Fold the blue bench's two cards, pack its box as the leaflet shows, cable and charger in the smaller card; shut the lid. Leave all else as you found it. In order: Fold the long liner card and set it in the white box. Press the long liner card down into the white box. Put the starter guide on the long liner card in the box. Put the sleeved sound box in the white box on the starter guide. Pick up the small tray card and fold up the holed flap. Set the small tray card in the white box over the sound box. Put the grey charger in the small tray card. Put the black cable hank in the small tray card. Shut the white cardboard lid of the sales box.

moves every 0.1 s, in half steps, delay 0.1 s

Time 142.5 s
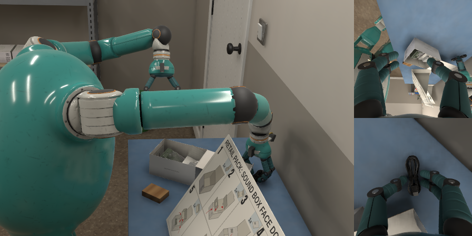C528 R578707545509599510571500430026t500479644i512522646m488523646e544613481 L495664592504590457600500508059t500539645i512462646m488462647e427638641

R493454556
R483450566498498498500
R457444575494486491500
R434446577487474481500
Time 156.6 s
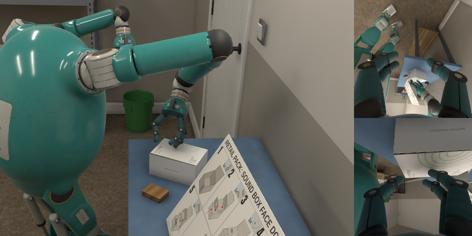C528 R499685560472571435592500461046t500471645i512540647m488528646e534595544 L457664665514590459595500532059t500539645i512462646m488462647e379637696

R500490500i500489500
R500490500i500491500
R500492500
R500492500
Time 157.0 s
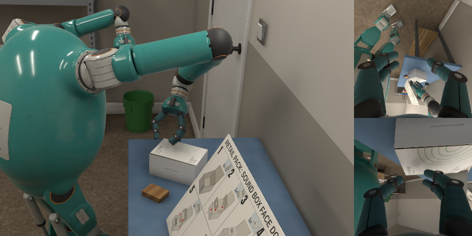C528 R499683560472571435592500461041t500471645i512529647m488528646e534594543 L457664665514590459595500532059t500539645i512462646m488462647e378637696

R503488503
R509474519
R517456539
R524438557
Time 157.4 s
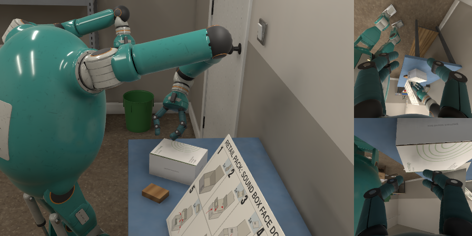C528 R501677564472571435592500461040t500471645i512528647m488528646e533592544 L457664665514590459595500532059t500539645i512462646m488462647e378637696

R530430569e486468535
R530426573
R527430570
R517456543
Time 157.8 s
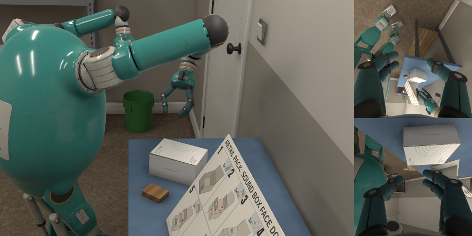C528 R508662580472571435592500460040t500471645i512528647m488528646e530586551 L457664665514590459595500532059t500539645i512462646m488462647e379637696

R507484514
hold
hold
hold
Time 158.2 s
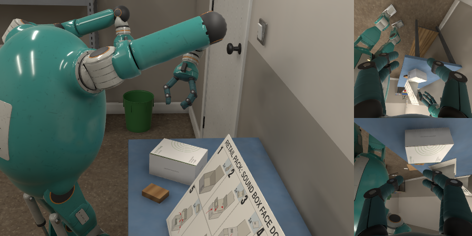C528 R508660581472571435592500460040t500471645i512528647m488528646e530585552 L457664665514590459595500532059t500539645i512462646m488462647e379637696

hold
hold
R501502498
hold
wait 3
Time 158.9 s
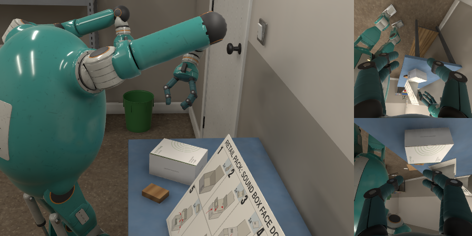C528 R509660581472571435592500460040t500471645i512528647m488528646e530585552 L457664665514590459595500532059t500539645i512462646m488462647e378637696

hold
hold
hold
hold
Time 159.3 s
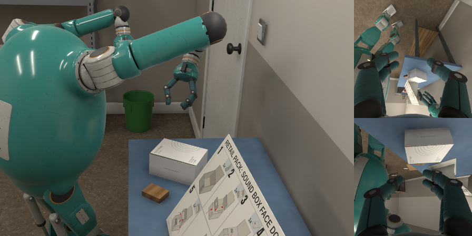C528 R509660581472571435592500460040t500471645i512528647m488528646e530585552 L457664665514590459595500532059t500539645i512462646m488462647e378637696

hold
hold
hold
hold
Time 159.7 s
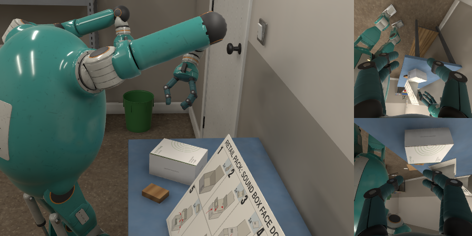C528 R509660581472571435592500460040t500471645i512528647m488528646e530585552 L457664665514590459595500532059t500539645i512462646m488462647e378637696

done
